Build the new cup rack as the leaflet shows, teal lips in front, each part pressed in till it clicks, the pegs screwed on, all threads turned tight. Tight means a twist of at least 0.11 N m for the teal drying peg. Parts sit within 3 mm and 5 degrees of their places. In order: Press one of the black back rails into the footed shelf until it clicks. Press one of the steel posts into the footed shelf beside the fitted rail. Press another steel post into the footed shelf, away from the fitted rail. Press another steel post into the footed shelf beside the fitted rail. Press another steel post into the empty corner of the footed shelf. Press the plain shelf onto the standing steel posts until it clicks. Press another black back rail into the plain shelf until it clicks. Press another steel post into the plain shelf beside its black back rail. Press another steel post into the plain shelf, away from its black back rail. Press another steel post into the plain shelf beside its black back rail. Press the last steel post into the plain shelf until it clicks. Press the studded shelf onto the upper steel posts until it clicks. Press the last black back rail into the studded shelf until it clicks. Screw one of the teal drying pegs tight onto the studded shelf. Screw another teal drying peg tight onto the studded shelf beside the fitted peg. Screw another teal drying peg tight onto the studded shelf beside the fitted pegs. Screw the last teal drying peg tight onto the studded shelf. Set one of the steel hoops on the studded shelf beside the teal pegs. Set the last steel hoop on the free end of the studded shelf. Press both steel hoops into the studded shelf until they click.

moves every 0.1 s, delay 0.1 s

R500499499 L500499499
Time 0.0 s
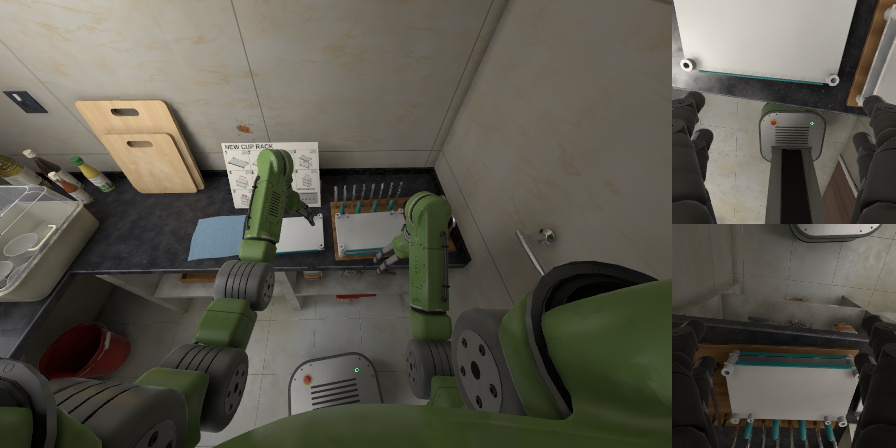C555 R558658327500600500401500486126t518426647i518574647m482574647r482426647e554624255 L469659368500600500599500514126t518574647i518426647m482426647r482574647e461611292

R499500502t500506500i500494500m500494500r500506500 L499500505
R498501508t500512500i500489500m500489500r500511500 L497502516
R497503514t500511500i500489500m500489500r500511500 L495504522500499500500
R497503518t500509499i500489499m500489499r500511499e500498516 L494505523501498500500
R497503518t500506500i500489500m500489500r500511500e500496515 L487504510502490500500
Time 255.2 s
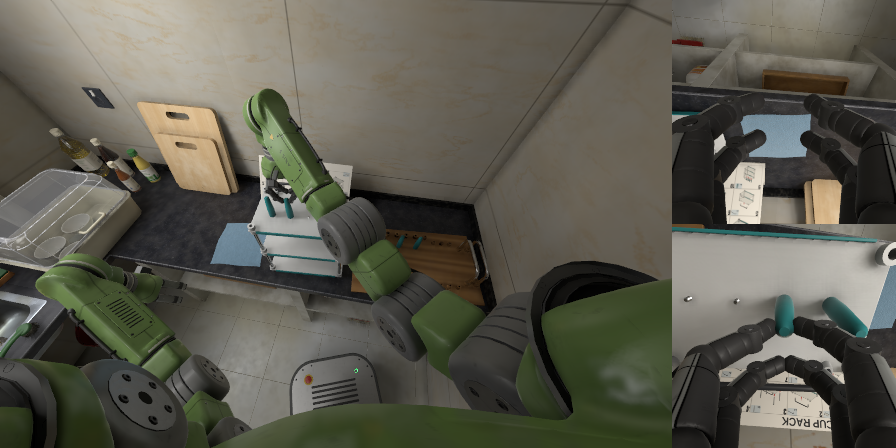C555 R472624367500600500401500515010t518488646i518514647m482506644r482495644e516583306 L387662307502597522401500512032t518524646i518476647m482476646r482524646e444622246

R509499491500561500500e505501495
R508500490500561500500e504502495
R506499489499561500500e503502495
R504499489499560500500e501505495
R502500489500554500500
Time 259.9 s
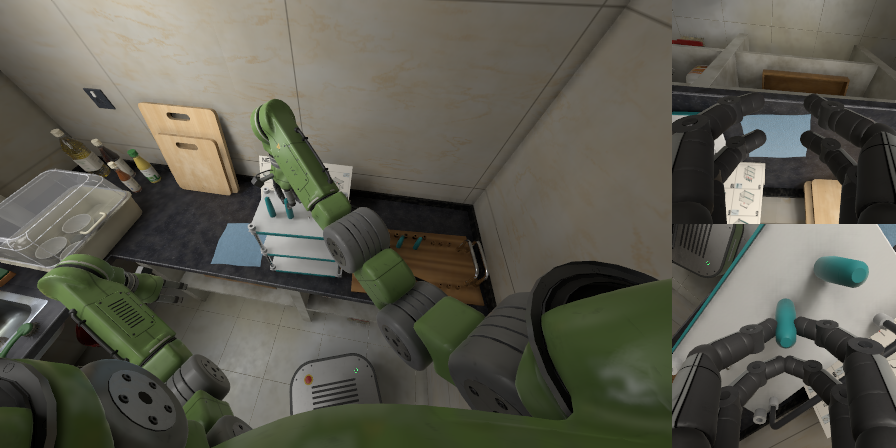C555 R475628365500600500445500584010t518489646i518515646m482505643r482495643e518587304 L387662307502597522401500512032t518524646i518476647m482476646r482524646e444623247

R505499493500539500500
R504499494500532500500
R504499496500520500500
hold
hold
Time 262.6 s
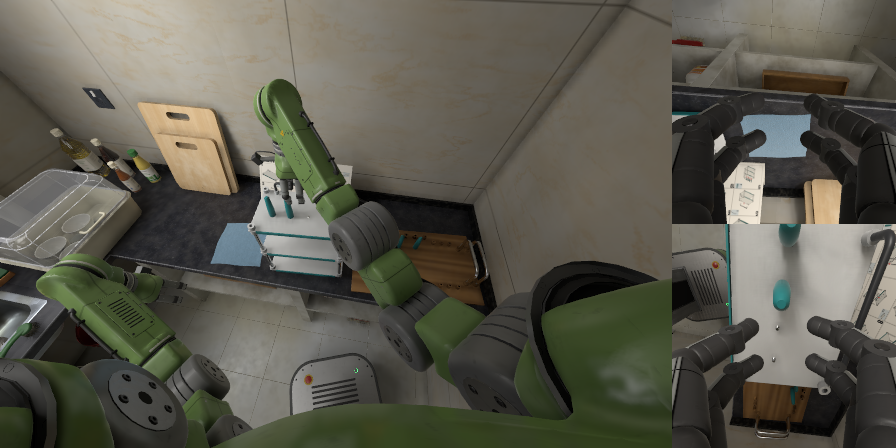C555 R482618365500600500493500600040t518472647i518527647m482527646r482473646e521582303 L387662307502597523401500512032t518524646i518476647m482476646r482524646e444623247

R563511519500471500500
R563515518500470500500
R562519516500470499500
R561523514500470499500
R559527512500470499500
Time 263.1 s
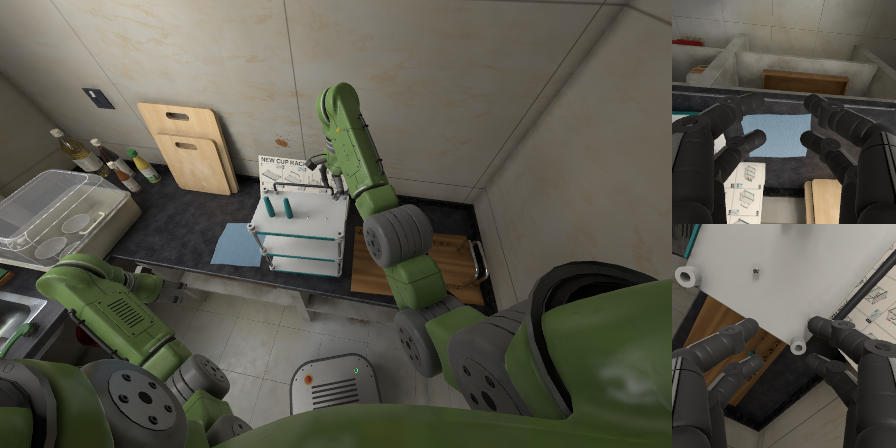C555 R512625374499600500445500584040t518472647i518528647m482527646r482472646e536584304 L386661307502597523401500512032t518524646i518476647m482476646r482524646e443623247

R557531511500470500500
R554535509500470500500
R552540508501470500500e521523502 Le499499501
R547546507501470499500
R541551505501470499500
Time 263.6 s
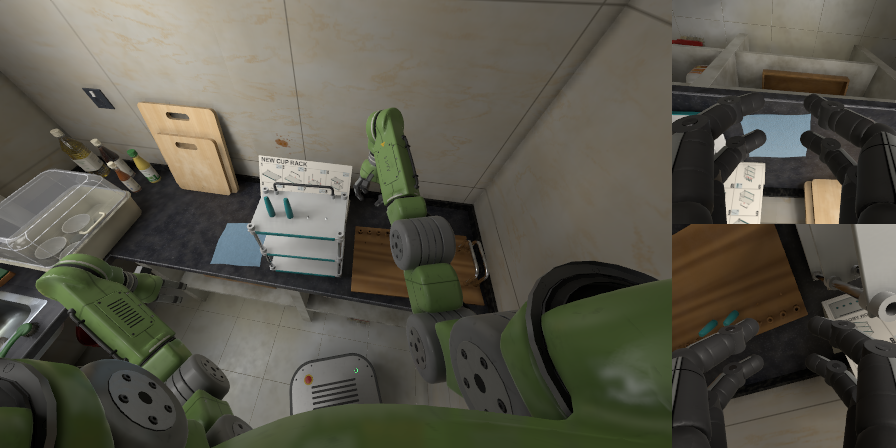C555 R541642380499600500410500543040t518472647i518528647m482527646r482472646e549592304 L386661307502597523401500512032t518524646i518476647m482476646r482524646e443622247

R534554505501469500500
R526559504500469500500
R518560505501470499500
R510559506501472500500
R504552506501475500500
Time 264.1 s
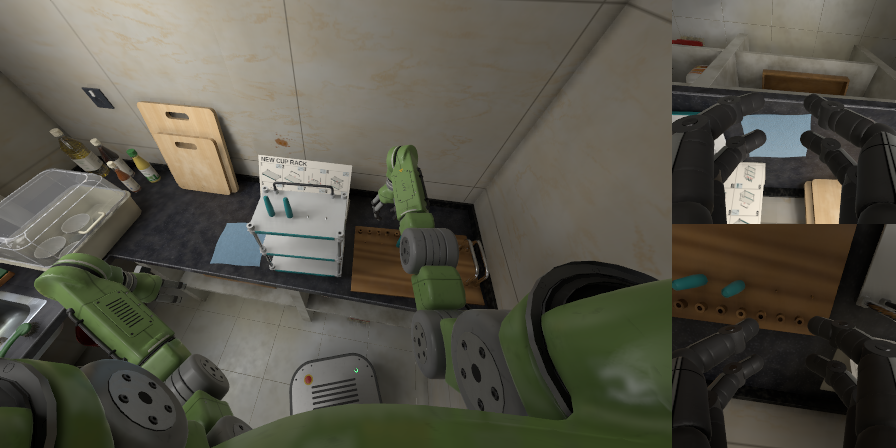C555 R558671383500600499401500490040t518472647i518528647m482527646r482472646e555603306 L386661307502597523401500512032t518524646i518476647m482476646r482524646e443622247

R500538504501481500500
R498523503502488500500
R498510501
R499502499501498499500
hold
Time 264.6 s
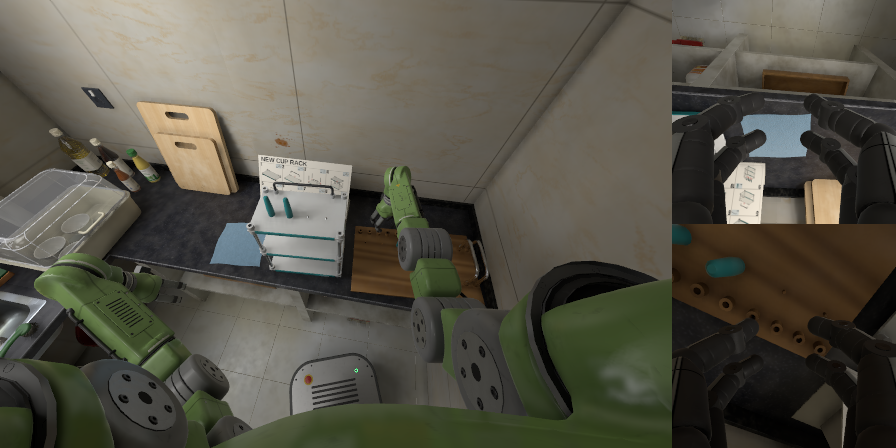C555 R559689385500600500408500461040t518472647i518528647m482527646r482472646e556608310 L386661307502597522401500512032t518524646i518476647m482476646r482524646e443622247

R500499499500500500500
hold
R501499499
B499497500
B495487500
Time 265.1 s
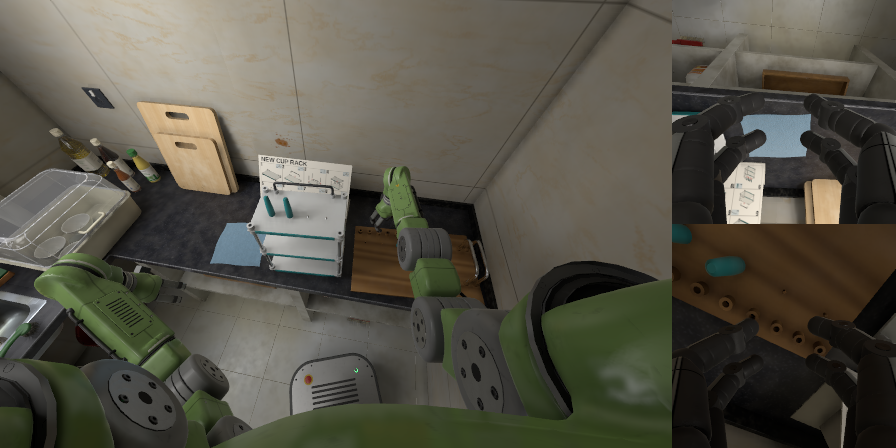C555 R559689385500600500408500461040t518472647i518528647m482527646r482472646e556608310 L386661307502597522401500512032t518524646i518476647m482476646r482524646e443622247

B490473500
B486461500
B485459500
B488466499
B493481499
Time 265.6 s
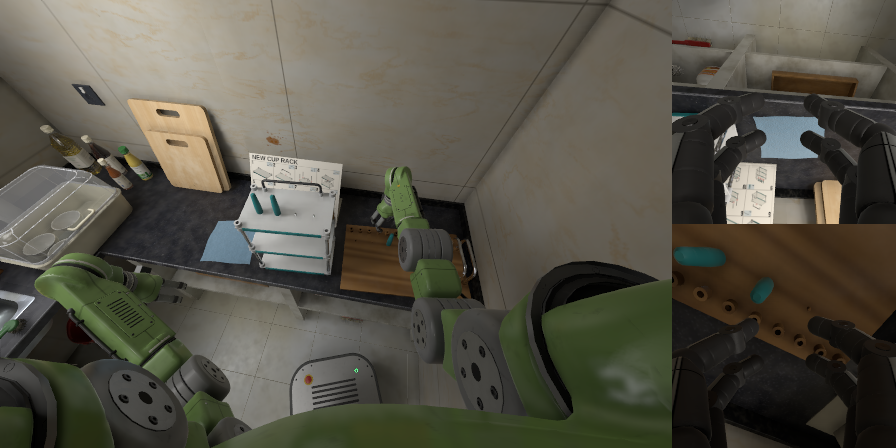C555 R560688385500600500408500461040t518472647i518528647m482527646r482472646e558608310 L388661307502597523401500512032t518524646i518476647m482476646r482524646e445622247

hold
hold
hold
hold
hold
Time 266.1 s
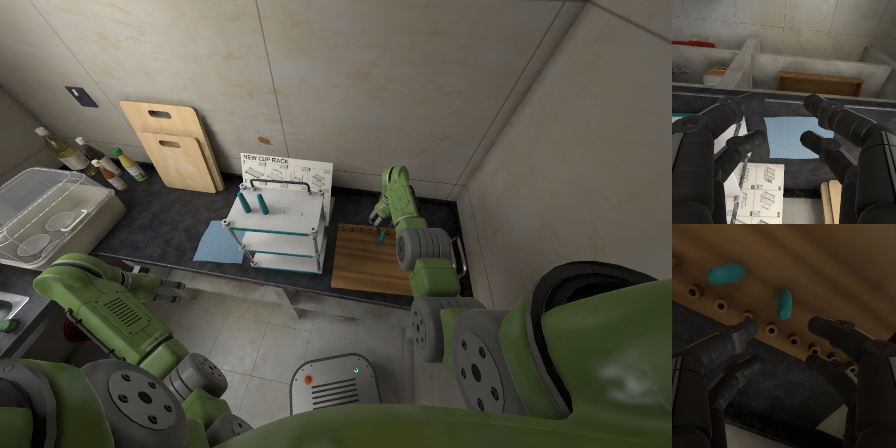C555 R558688385501600500408500461040t518472647i518528647m482527646r482472646e557608310 L386662307503597522401500512032t518524646i518476647m482476646r482524646e443622247

hold
hold
hold
hold
hold
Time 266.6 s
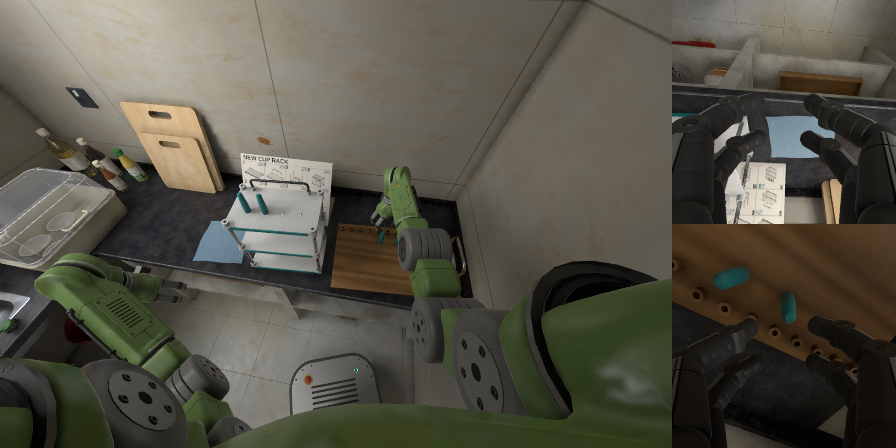C555 R558689385500600500408500461040t518472647i518528647m482527646r482472646e554608310 L386660307502597523401499512032t518524646i518476647m482476646r482524646e441622247

R496503499
R497507499
R499509500
R499506501
R499504499
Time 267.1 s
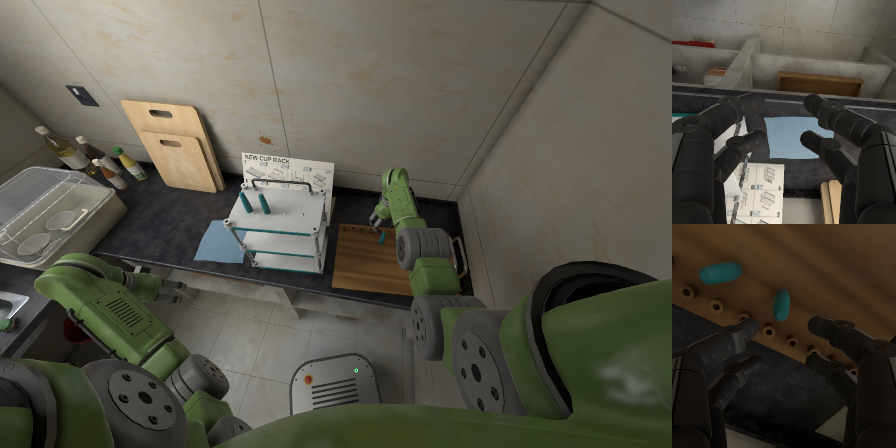C555 R558691386500600500408500461040t518472647i518528647m482527646r482472646e556609311 L386661307502597522401500512032t518524646i518476647m482476646r482524646e443622247

hold
hold
hold
R502504499t500503500i500497500m500498500r500502500
R505510499t500505500i500495500m500496500r500505500
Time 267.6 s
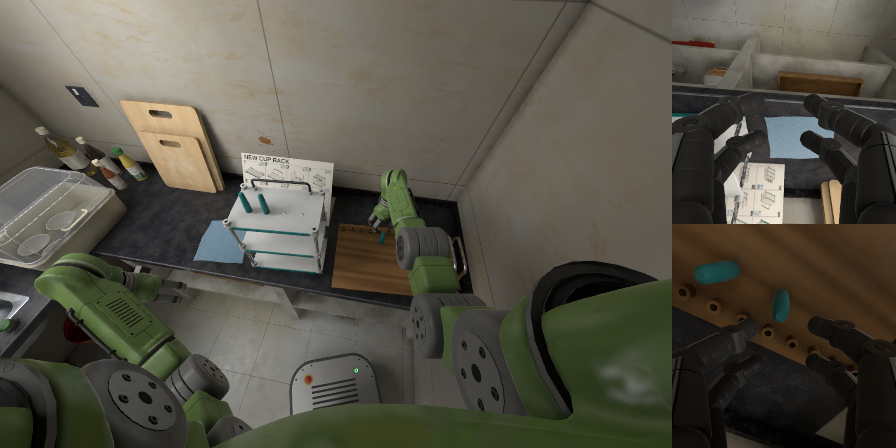C555 R557692386500600500408500461040t518472647i518528647m482527646r482472646e555609311 L386661307502597522401500512032t518524646i518476647m482476646r482524646e443622247

R504513499t500505500i500495500
R502513499t500505500i500495500m500496500r500505500
R500511499t500505500i500495500m500496500r500505500e500506502
R500509498t500505500i500495500m500496500r500505500
Rt500505500i500495500m500496500r500505500
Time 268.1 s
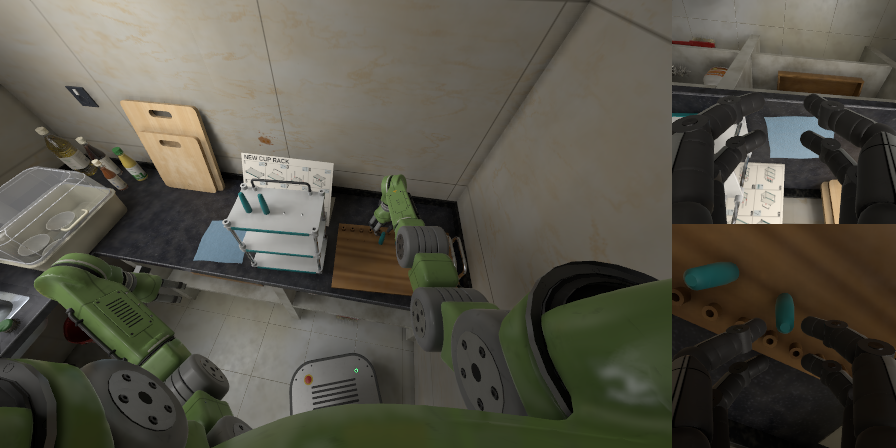C555 R558698386500600500408500461027t518479647i518522647m482523646r482478646e556610313 L386660307502597522401499512032t518524646i518476647m482476646r482524646e443622247

R501500499t500505500i500495500m500496501r500505500
Rt500505500i500495500m500496501r500505500
Rt500505500i500495500m500496500r500505500
R500499499t500505500i500494500m500494500r500505500
Rt500500499i500499499m500494499r500505500
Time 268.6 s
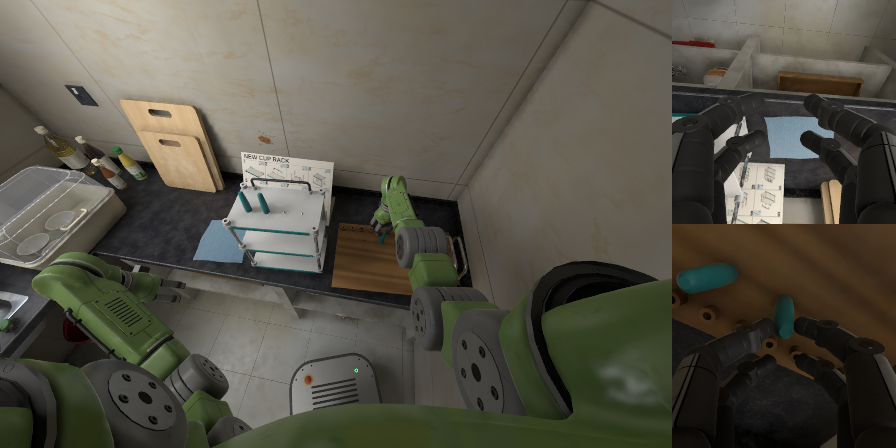C555 R558699386500600500408500461014t518486647i518516647m482517647r482486646e556611313 L386660307502597522401500512032t518524646i518476647m482476646r482524646e443621247

Rt500499499m500495500r500503500
Rt500505499i500493498m500497499r500503499
Rt500510497i500488496m500493496r500507496
Rt500514495i500483494m500488494r500512494
Rt500512495i500483493m500490495
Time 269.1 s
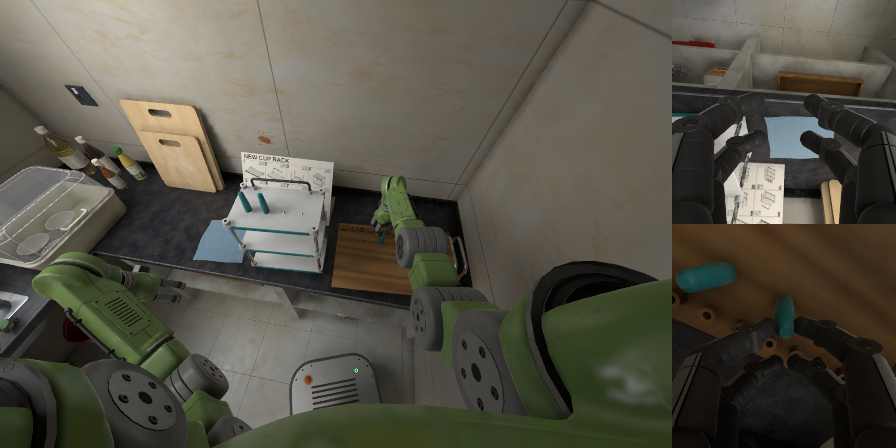C555 R558699386500600500408500461012t518487647i518515647m482508644r482493644e556611313 L386660307502597522401500512032t518524646i518476647m482476646r482524646e443621247

R500494499t500510496i500484494m500494498r500506498
R500488499i500485494m500496498r500505498
R500482499500499500500t500509496r500504498
R500477498500496500500i500486495m500496499
R496465499500485500500
